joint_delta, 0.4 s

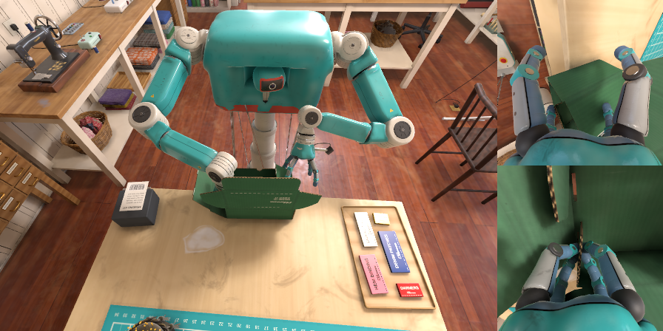R joints 67 31 -68 86 73 -87 21, 472 -109 950, 0 0 -100, 71 70 0, 0, tips 0 -7 122, 7 0 123, 0 6 121, -9 0 122. L joints 47 40 -65 137 -154 102 133, 372 136 990, 56 -5 -83, 60 72 36, 126, tips 0 67 123, 67 0 124, 0 -74 123, -67 0 123. Torso joints 548. Base. Camera 831 6 1683, -58 -7 -81, -8 100 -2

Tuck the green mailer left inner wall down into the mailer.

R494489494479506504484500t500527477i461500458m500464462r539500461 L535496462494515495540488t500488499i484500499m500501501r518500499
